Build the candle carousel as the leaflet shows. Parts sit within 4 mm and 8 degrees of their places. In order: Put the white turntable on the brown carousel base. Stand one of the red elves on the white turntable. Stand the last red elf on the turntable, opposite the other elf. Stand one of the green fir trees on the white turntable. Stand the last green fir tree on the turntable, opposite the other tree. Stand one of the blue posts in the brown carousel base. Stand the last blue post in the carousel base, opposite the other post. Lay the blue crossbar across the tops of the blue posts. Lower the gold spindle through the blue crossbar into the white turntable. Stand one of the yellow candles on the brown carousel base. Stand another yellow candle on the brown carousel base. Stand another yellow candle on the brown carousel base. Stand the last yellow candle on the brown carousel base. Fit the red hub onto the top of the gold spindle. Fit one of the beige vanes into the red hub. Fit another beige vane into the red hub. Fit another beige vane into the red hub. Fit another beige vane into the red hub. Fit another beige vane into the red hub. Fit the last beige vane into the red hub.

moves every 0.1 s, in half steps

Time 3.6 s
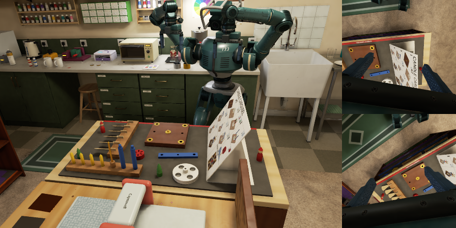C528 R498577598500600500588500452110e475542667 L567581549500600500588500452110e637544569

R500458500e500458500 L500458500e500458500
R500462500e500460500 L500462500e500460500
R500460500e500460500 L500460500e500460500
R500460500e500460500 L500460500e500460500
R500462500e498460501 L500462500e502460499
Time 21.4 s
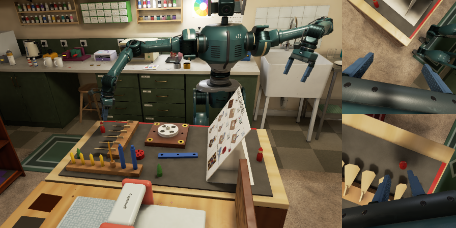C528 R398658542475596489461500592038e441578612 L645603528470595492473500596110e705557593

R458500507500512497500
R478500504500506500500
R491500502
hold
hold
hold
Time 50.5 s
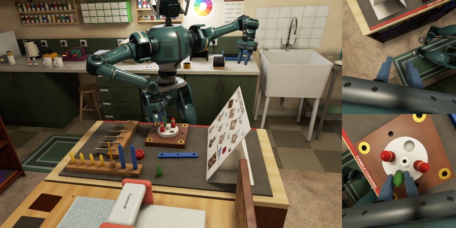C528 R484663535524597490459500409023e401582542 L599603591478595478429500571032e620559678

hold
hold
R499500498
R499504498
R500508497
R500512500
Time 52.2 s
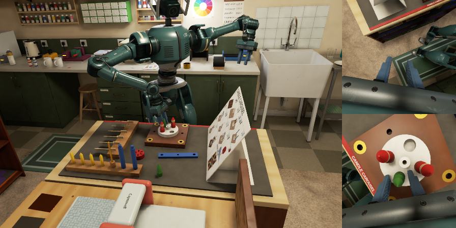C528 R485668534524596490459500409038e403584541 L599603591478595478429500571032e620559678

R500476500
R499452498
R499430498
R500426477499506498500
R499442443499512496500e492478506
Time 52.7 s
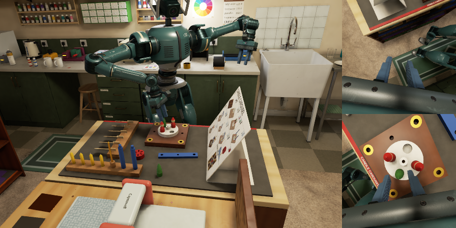C528 R484655533524596489458500409038e399580544 L599603592478595477429500571032e620559678

R497466411499520496500e502482499
R498490396498524497500
R497504391496528495500
R496506390495530494500
R495506385495532494500
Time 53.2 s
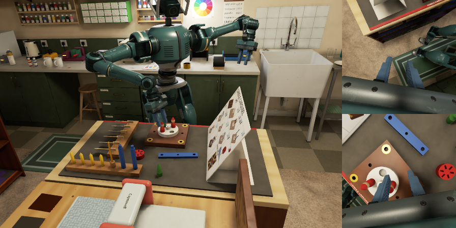C528 R484651506525595481439501421038e402578542 L599603591478595478429500571032e620559678

R496506387494534495500
R496504387494534495500e537500476
R495504388494534495500
R495504385492534496500
R495506388493532498500
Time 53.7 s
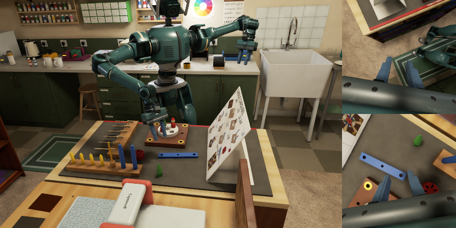C528 R483652477522593470418501443038e412579536 L599603591478595478429500571032e620559678

R495506388493528498500
R496506392493526498500
R495516411494522499500
R496526430494516499500
R497532457497510500500
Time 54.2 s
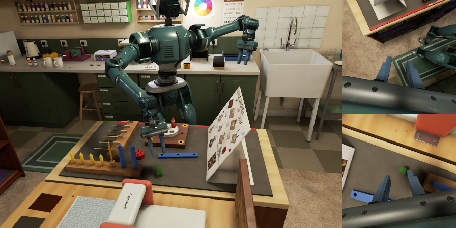C528 R482656452516591462408500462038e429584530 L599603591478595478429500571032e620559678

R500528480497506500500
R501518494
R500510500
hold
hold
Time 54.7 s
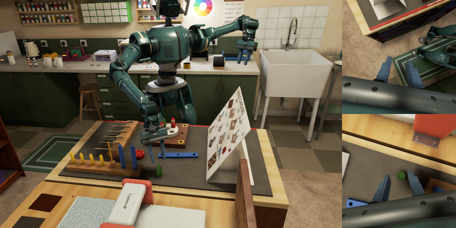C528 R482660449515590460407500465038e432587530 L599603591478595478429500571032e620559678

R500502500
R500514500
R500528500
R500544500
R500554500
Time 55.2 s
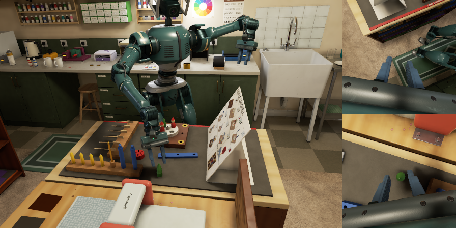C528 R482667449515590460407500464038e434590530 L599603591478595478429500571032e620559678

R499552498
R500544500
R500532500
R500520500
hold
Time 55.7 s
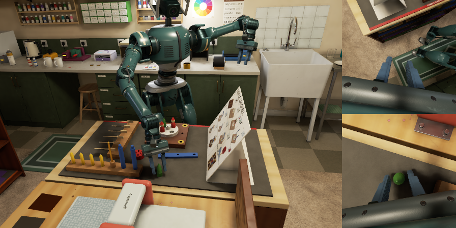C528 R481676449515590460407500465038e439596531 L599603591478595478429500571032e620559678

R500502500
hold
R500500500
R500500500500500500461
hold
hold
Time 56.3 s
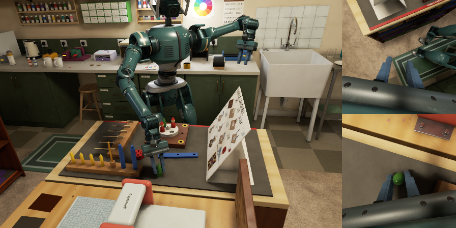C528 R481676449515590460407500465024e439596531 L599603591478595478429500571032e620559678

hold
R500498500
R501484504500498500500
R503470513500496500500
R508462540500488500500
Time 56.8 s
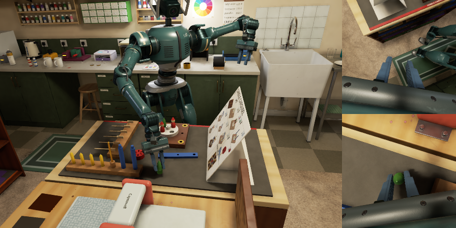C528 R482672451516590460407500462023e436594530 L599603591478595478429500571032e620559678

R516464573500478500500e426454506
R519468597500472500500e423456511
R520476605502468499500e428468518
R522480607502466499500e441476518
R523482606503464500500
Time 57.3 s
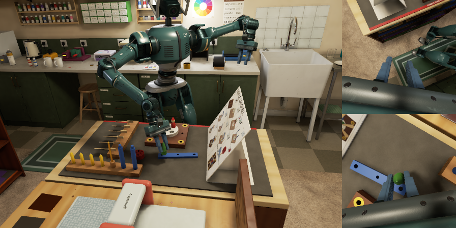C528 R487665476526590466421500439023e417584534 L599603591478595478429500571032e620559678

R524480603503462500500
R522482604500462500500
R520482605500462500500
R522482607500464500500
R521482603502468499500
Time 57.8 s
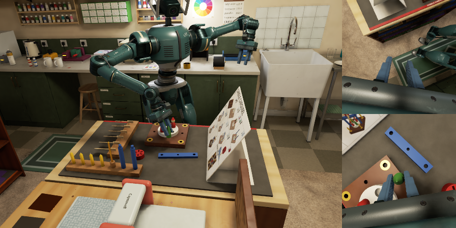C528 R492659504536590476445500417023e407582539 L598603591478595478429500571032e620558678

R519484597503472500500
R515500582501478502500
R512514559500484500500
R506524534500490500500
R501522512e505502496
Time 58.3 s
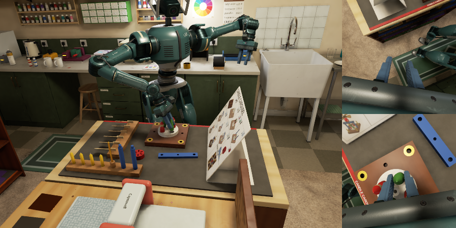C528 R495661520539590482458500409023e405583540 L599603591478595478429500571032e620558678

R501514502
R502504499
hold
hold
R500504500
R500508500500500503500
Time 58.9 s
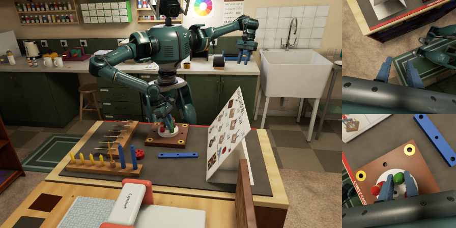C528 R495663520539590482458500409023e406583540 L599603591478595478429500571032e620559678

R499510498
R499512498
R500518500
R500522500
R500516500
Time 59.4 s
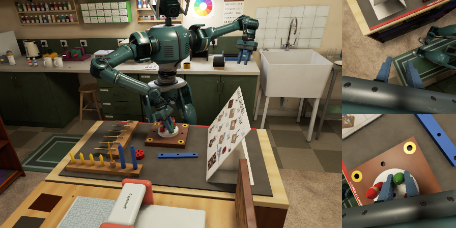C528 R495667520538591482458499409023e407584539 L599603591478595478429500571032e620559678

hold
hold
hold
R500500500500500500510
hold
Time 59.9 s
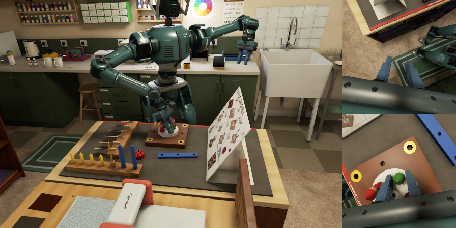C528 R495667520538591482458499409033e407585539 L599603591478595478429500571032e620559678

R500500500
hold
R500492500
R500476500
R500454500
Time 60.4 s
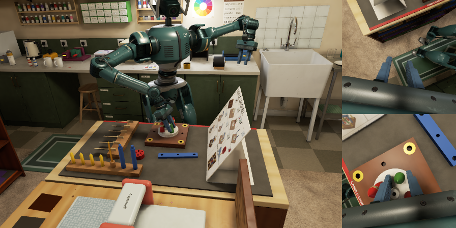C528 R495664520538591482458499409033e407584539 L599603591478595478429500571032e620559678

R500432500
R494414492501502502500
R484404479502504503500e477462513
R468414462502506503500
R449434441502508503500
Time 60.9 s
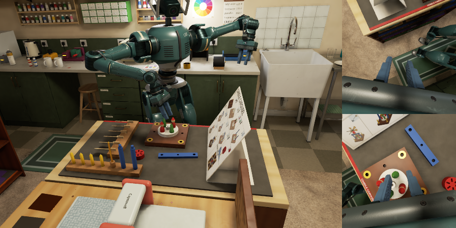C528 R490642514536591481455499411033e401576543 L599603591478595477429500571032e620558678

R434460427504508505500
R428478419503510508500
R427490415503510508500
R427498415504510505500
R424502414504512505500
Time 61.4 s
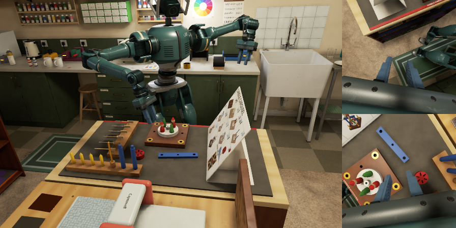C528 R472638492530594482448500415033e396575547 L599603591478595478429500571032e620558678

R425502416503512508500
R427500415503512508500e514494489 Le500502500
R427500415504510505500e521490484
R428500416504510505500e525494481
R428502419502510506500
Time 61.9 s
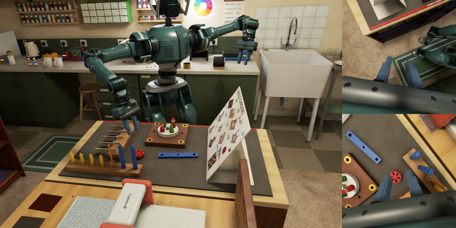C528 R453638470523596483440501420033e400574543 L599603591478595477429500571032e620559678

R437502427501508504500
R445504439502506503500
R460506455
R475510471500502503500
R489510486
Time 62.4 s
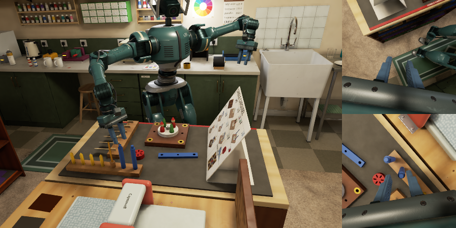C528 R442640457521596484437500422033e408576538 L599603591478595478429500571032e620559678

hold
R499500498
hold
hold
R500514500
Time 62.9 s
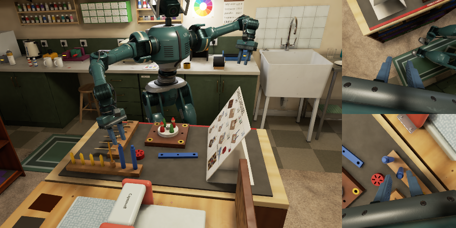C528 R441640457520596483437500423033e409576537 L599603591478595478429500571032e620559678

R500530500
R500548500
R500556500
R500554500
R500546500
